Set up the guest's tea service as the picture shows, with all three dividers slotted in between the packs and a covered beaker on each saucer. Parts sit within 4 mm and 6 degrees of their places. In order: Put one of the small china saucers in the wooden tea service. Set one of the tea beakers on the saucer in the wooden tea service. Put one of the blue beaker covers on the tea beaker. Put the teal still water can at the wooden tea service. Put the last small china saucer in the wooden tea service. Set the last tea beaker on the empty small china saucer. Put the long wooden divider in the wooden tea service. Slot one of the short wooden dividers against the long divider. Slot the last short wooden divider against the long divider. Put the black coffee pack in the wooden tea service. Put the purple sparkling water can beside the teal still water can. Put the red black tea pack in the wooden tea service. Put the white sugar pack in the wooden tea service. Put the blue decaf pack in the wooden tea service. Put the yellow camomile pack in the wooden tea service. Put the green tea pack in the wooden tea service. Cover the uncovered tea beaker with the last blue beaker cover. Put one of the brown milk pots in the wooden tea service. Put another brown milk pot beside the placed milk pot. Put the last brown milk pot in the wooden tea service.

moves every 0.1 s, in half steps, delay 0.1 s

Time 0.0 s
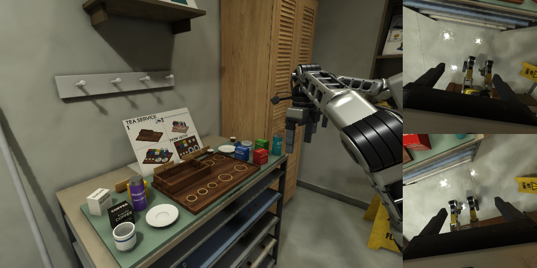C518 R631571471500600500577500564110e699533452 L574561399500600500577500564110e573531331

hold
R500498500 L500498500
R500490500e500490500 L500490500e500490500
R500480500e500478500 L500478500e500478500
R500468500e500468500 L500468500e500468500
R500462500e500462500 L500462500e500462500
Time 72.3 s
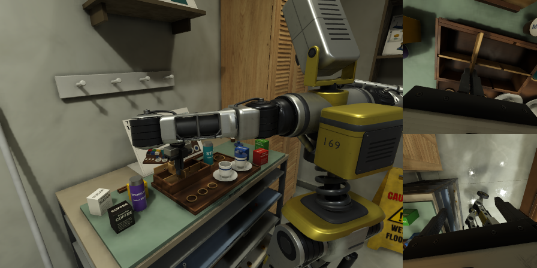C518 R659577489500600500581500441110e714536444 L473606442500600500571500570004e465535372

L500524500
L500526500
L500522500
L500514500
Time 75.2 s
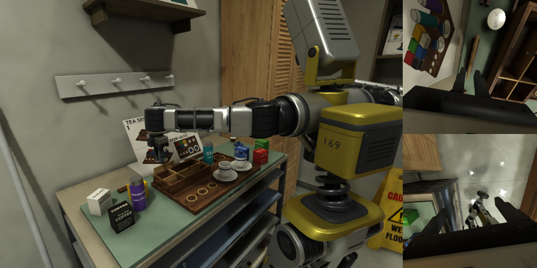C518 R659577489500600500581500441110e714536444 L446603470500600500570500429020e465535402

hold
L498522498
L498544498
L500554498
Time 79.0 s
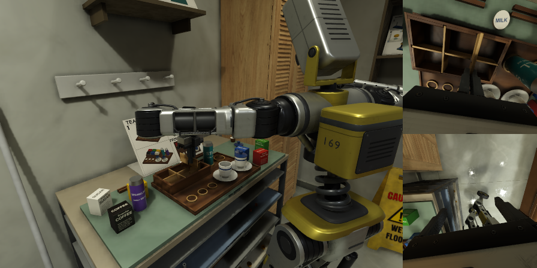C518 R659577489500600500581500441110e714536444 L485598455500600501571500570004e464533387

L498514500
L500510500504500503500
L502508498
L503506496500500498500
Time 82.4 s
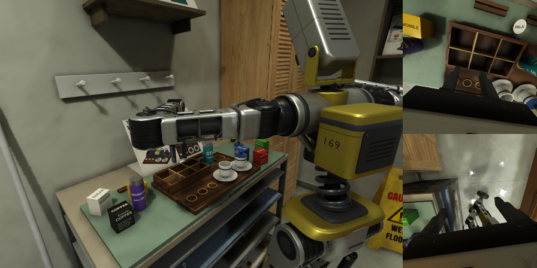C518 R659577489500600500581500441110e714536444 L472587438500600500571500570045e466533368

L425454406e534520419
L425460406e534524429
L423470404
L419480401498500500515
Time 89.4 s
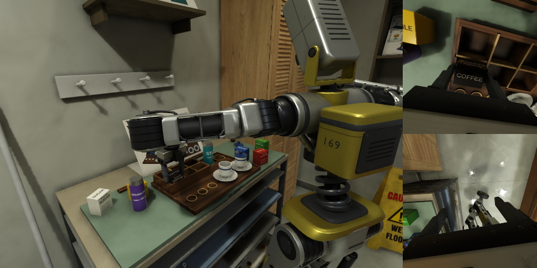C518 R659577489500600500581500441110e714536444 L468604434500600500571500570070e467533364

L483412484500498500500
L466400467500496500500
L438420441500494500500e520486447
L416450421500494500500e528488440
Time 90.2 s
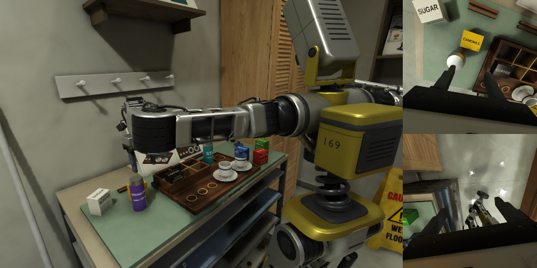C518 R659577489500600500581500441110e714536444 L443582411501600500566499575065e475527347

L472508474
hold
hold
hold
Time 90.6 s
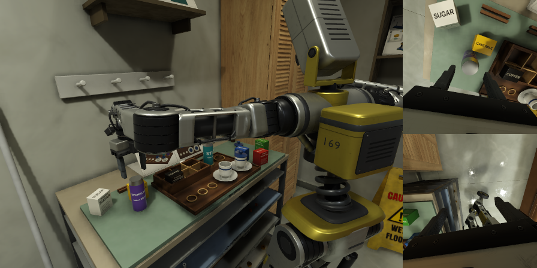C518 R659577489500600500581500441110e714536445 L438583406501600501565499576065e476526345

hold
L500520500
L500542500
L500556500
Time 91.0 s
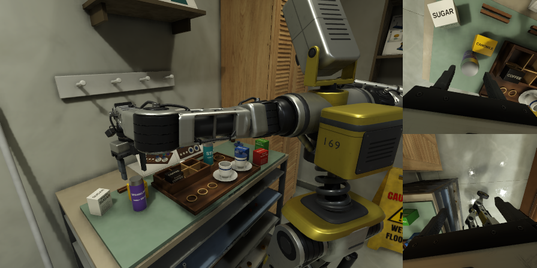C518 R659577489500600500581500441110e714536445 L438586406500600501565499576065e476526345

L500558500
L500552498
L500544498
L500528500
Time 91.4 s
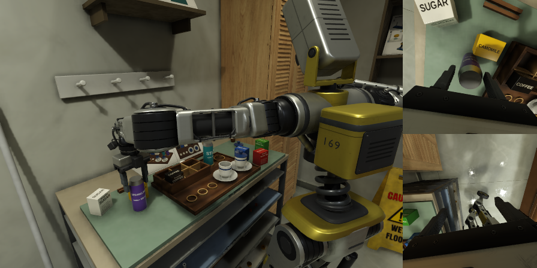C518 R659577489500600500581500441110e714536445 L438597406501600500565499576065e475526346

L500514500500498502494
hold
L500500500500500500494
hold
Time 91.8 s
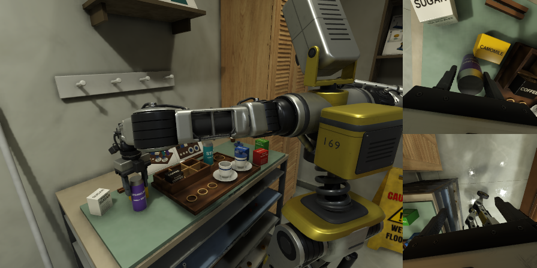C518 R659577489500600500581500441110e714536445 L438600406500600500564500577054e475527347

L500500502500500500494
hold
L500500500500500500494
hold
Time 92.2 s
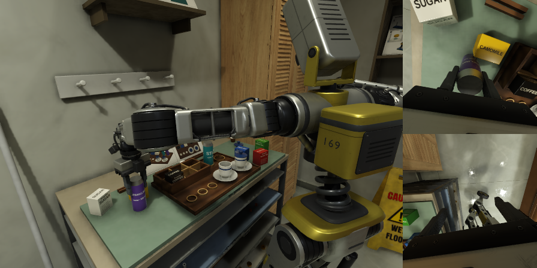C518 R659577489500600500581500441110e714536445 L438600406500600500564500577049e475527347

L500496500
L500474500
L500448500
L500430500
L502420500
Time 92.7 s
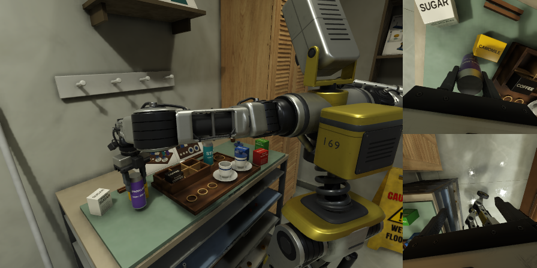C518 R659577489500600500581500441110e714536445 L438595406500600500564500576049e476526346

L507416507e500506498
L519418520
L541432549
L565448576
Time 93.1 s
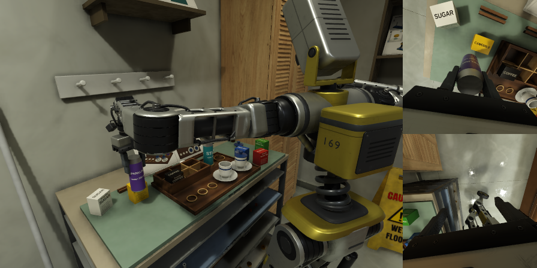C518 R659577489500600500581500441110e714536445 L440578408500600501564500576049e476527345

L580460591
L584466594
L584466594
L584466594
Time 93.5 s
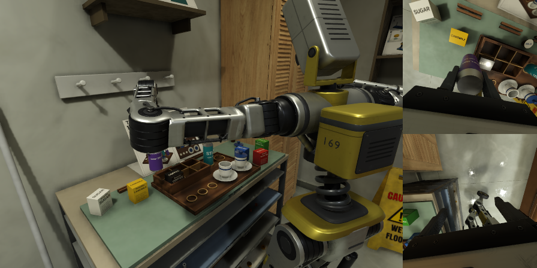C518 R659577489500600500581500441110e714536445 L456568426500600500564500576049e469530357

L583466596
L583466596
L584464594e492508627
Re500502500 L584464594e503486621
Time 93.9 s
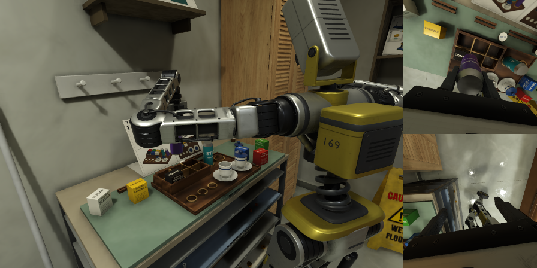C518 R659577489500600500581500441110e714536445 L473561446500600500564500576049e464535380

L586466594e516470617
L586468594e524458609
L585472596e534442600
L585476596500502498500e543430592
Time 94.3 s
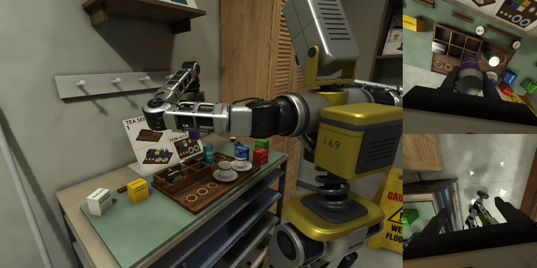C518 R659577489500600500581500441110e714536445 L491554466500600500564500577049e466530406

L585482596e553424584
L584494594502500500500e559444583
L570530581e551486573
L555568564e536518556
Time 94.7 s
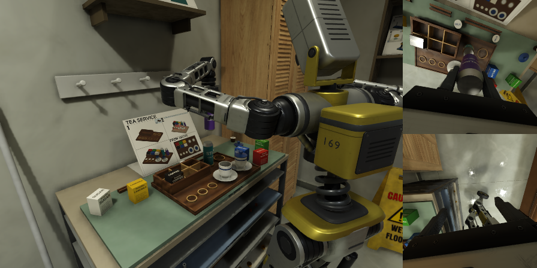C518 R659577489500600500581500441110e714536445 L509550486500600500565500576049e477515425

L536604544
L523620527
L513628515
L508622510
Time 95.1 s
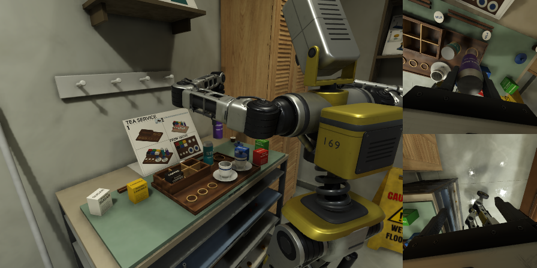C518 R659577489500600500581500441110e714536445 L518569497500600500564500576049e483522434

L503598505
L502568500
L500532498
hold
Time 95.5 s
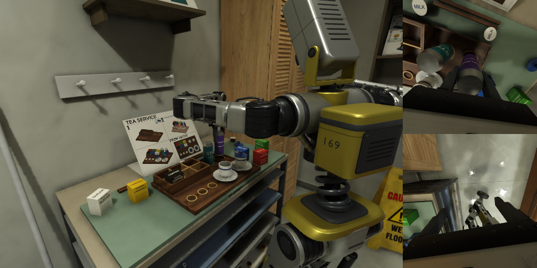C518 R659577489500600500581500441110e714536445 L520591498500600500565500576049e483533436

L500498500
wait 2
L498510500
L498520500
L498524500
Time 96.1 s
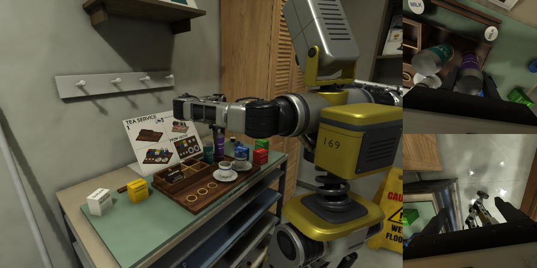C518 R659577489500600500581500441110e714536445 L520593498500600500565500576049e483534436

L500518502
L500514500
L500510500
hold
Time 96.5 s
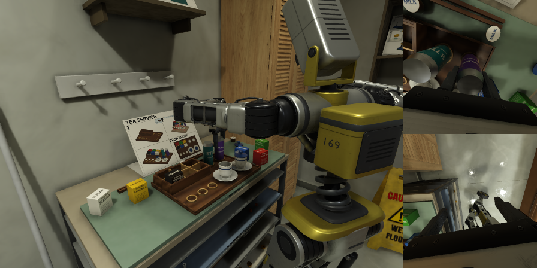C518 R659577489500600500581500441110e714536445 L519597498500600500565500576049e483536436

hold
L500502500500500500510
hold
hold
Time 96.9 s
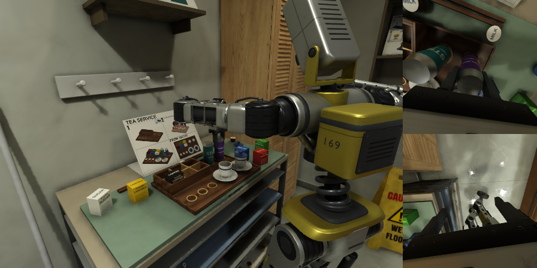C518 R659577489500600500581500441110e714536445 L519597498500600500565500576051e483536436

hold
L500486500
L500458500
L500422500
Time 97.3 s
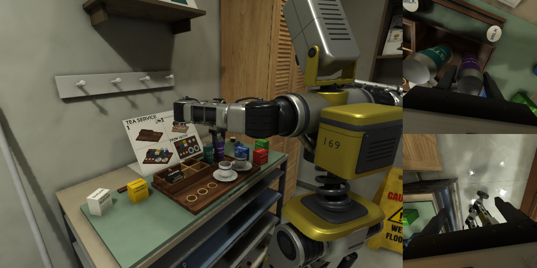C518 R659577489500600500581500441110e714536445 L519597498500600500565500576059e483536436

L500392500
L523394496500504500500
L563426490500510500500e523458519
L599476484500516500500
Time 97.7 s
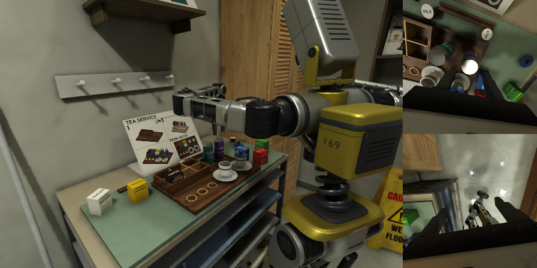C518 R659577489500600500581500441110e714536445 L521577498500600501565499576059e483528436

L614522481498520500500
L616554480498520500500
L614566479500520500500
L614568479500520500500
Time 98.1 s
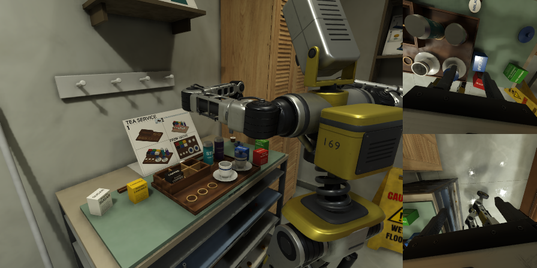C518 R659577489500600500581500441110e714537445 L543579494500600500575500566059e492528444

L612568481500518498500e567528544
L597560484500516498512
L572544487500512500500
L542528492500508500500
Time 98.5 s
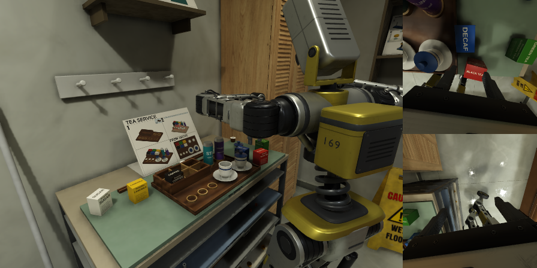C518 R659577489500600500581500441110e714536445 L566593490500600500583500556071e505534452

L517512497
hold
hold
hold
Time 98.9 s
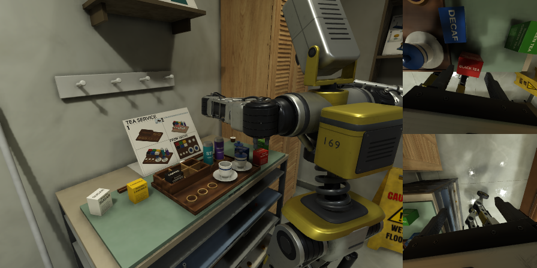C518 R659577489500600500581500441110e714536445 L572597489500600500585500553071e509536454

hold
L500520500
L498540500
L498548500
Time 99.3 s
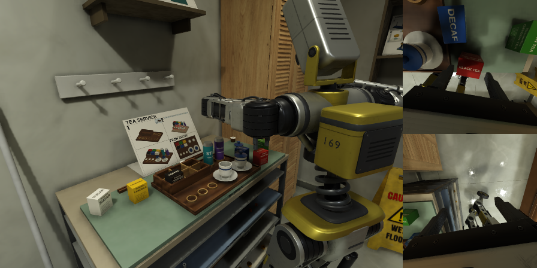C518 R659577489500600500581500441110e714536444 L572599489500600500585500553071e509537454

L500544500500498500497
L500530500
L500514500
L500504500500500500497
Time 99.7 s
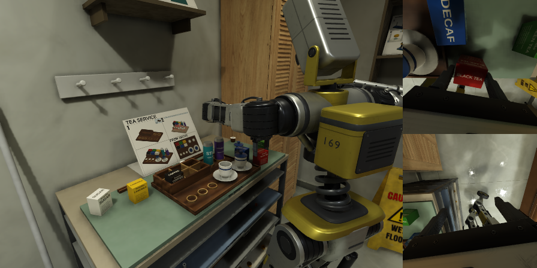C518 R659577489500600500581500441110e714536444 L572607489500600500584500554068e510542454

hold
L500500500500500500497
hold
L500500500500500500497
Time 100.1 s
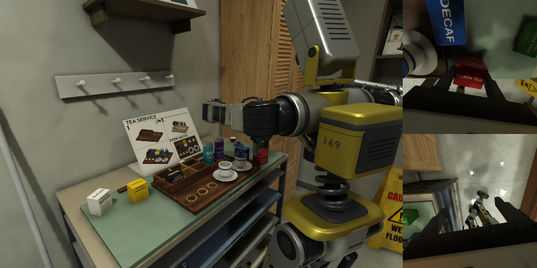C518 R659577489500600500581500441110e714536444 L572607489500600500584500554061e510542454

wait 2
L500494500
L496472499
L491446496
L474420489e466454487
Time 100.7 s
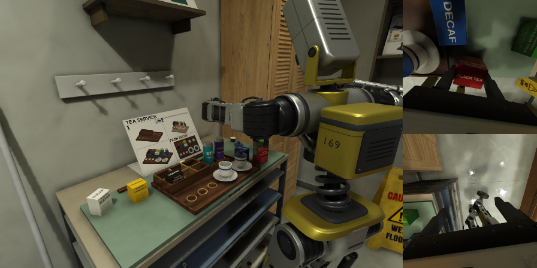C518 R659577489500600500581500441110e714536444 L571604489500600500584500554061e509541454

Re502498500 L452404483500498500500e449442478
L434400475500496500500
L421408468500496500500
L405426463500494500500
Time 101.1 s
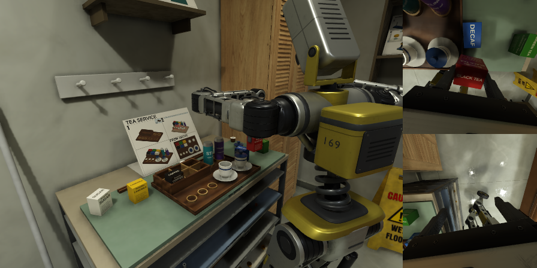C518 R659577489500600500581500441110e714536444 L560584484500600500583500555061e500530449

L394448459500494500500
L384474457498494500500
L380492454498494500500e421500405
L379504454498494502500e428502398
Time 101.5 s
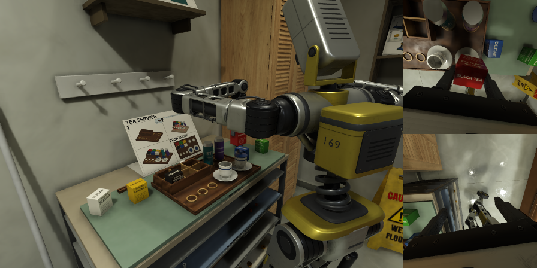C518 R659577489500600500581500441110e714536444 L537574476501600501581499559061e482526434

L379506454500494502500
L379508454500494500500
L379510452498492500500
L380510454498492502500
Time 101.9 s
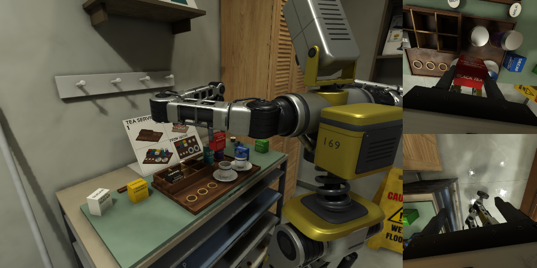C518 R659577489500600500581500441110e714536445 L512576466501600501578499562061e468528412

L380510454500494502500
L379510454500494502500
L379510454500494500500
L380510454500492500500
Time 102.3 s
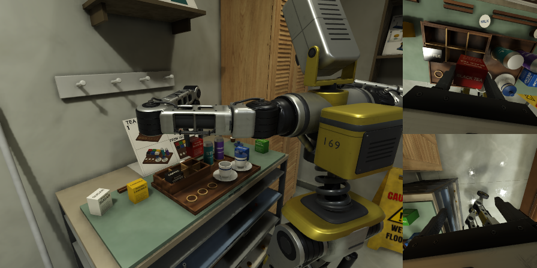C518 R659577489500600500581500441110e714536445 L486578456500600500575499566061e464531390

L382512455500492502500
L392528459500494502500
L409546466500496502500
L445554479
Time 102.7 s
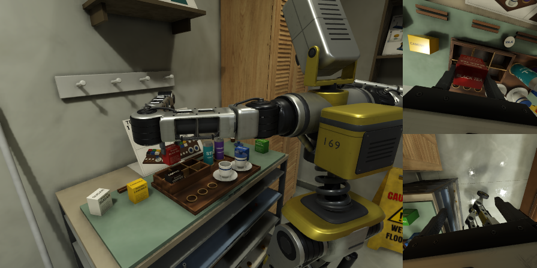C518 R659577489500600500581500441110e714536444 L462583447500600500572499570061e464533376

L479550492
L500532500500500500500
hold
L502500502
